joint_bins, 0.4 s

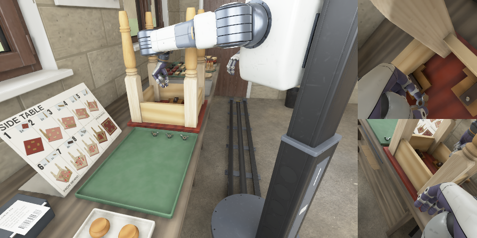R joints 30 49 -21 96 94 -91 -53, 477 -277 965, -12 7 -99, 17 98 5, 60, tips 15 9 124, 21 84 125, 4 85 126, -13 85 122, -28 87 109. L joints 80 20 -92 61 70 -84 83, 654 148 924, -35 -20 -92, -67 -63 39, 5, tips 16 -33 123, 16 -61 125, 7 -45 63, -10 -43 56, -22 -41 51. Torso joints 755. Base. Camera -342 644 1284, 76 -45 -47, -52 -85 -3

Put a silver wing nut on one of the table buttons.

128 128 128 128 128 128 128 160 128 128 128 128 128 128 128 128 128 128 128 128 128 128 128 124 110 119 107 109 114 177 0 128 128 128 128 128 128 128 128 128 128 128 128 128 128 128 128 128 128 128
